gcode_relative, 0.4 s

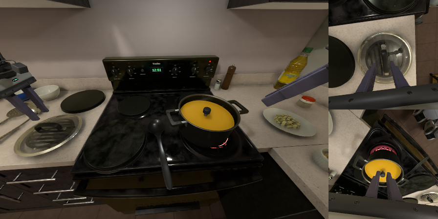R 407 -293 266, 38 29 -88, -60 80 0, 20. L 508 534 124, 0 0 -100, -100 -9 0, 42. Base. Head 0 39. Camera 156 0 433, 78 0 -63, 0 -100 0

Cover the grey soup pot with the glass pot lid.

T2 G91 G1 X-7.0 Y9.1 Z-37.0 A0.0 B0.0 C-0.5 S41.6
